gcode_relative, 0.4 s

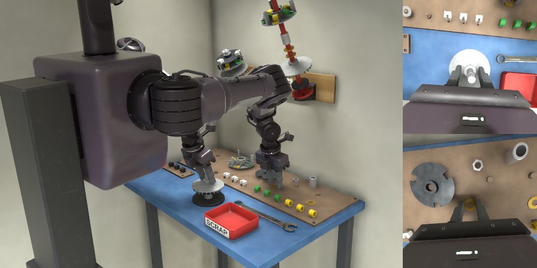R 629 -68 872, 17 -2 -99, -13 -99 0, 29. L 427 60 928, 34 -4 -94, -12 -99 0, 40. Base. Camera -411 -786 1472, 66 68 -31, 70 -71 -5

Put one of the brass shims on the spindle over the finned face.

T1 G91 G1 X0.5 Y-0.1 Z13.0 A0.0 B0.0 C0.0 S0.0
T2 G91 G1 X3.0 Y0.4 Z48.6 A0.4 B0.0 C0.0 S46.5
